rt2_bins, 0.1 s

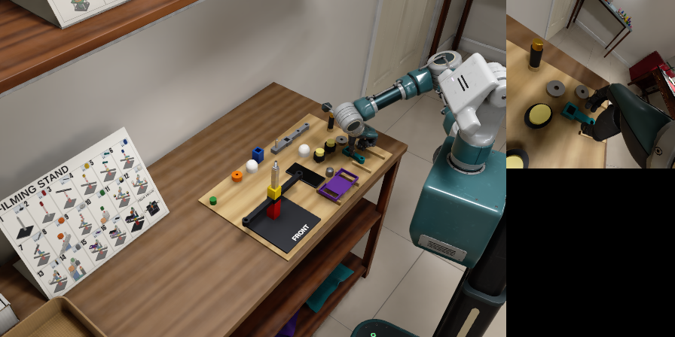R 386 -369 51, 0 0 -100, -32 -95 0, 28, tips 15 25 124, 24 68 125, 7 68 125, -10 40 66, -21 39 60. Base. Camera 53 933 1179, 36 -63 -69, -87 -50 1

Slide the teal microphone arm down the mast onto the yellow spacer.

0 128 128 123 128 128 128 182 128 130 128 128 127 128 128 127 128 128 128 128 128 128 128 128 128 128
